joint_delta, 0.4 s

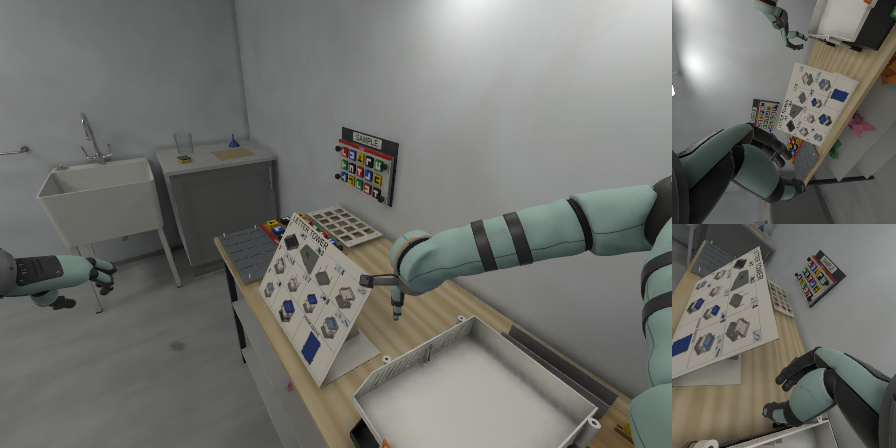R joints 100 87 -113 121 79 -75 124, 450 -360 260, -2 4 -100, 80 -60 -4, 26, tips 13 20 105, 18 58 106, 4 59 105. L joints 69 59 -45 105 92 -66 -5, 550 130 398, 55 5 -84, -27 95 -12, 28, tips 12 -19 105, 18 -60 106, 3 -60 105. Torso joints 358. Base. Head -26 26. Camera 92 -41 697, 79 -39 -47, -44 -90 1

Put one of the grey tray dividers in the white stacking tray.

R467614494472485517453499t500500500i500500500m500500500 L500499500499500500500501t500499500i500499500m500500500 B500500500
